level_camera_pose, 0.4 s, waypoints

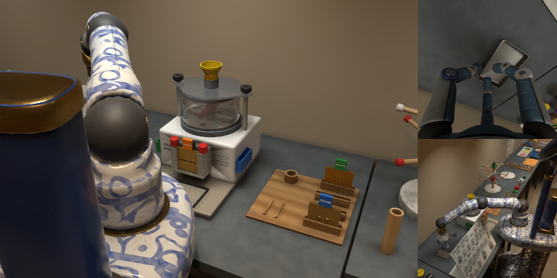R -357 592 1229, 0 100 0, -93 0 36, 24, tips 0 -20 147, 17 10 146, -17 10 147. Base. Camera 654, -1 48 88, 100 2 0
R411648557500600500407500536024t500500500i500500500m500500500 B500500500

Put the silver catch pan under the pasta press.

R410656557500600500407500536021t500503500i499499500m502499500
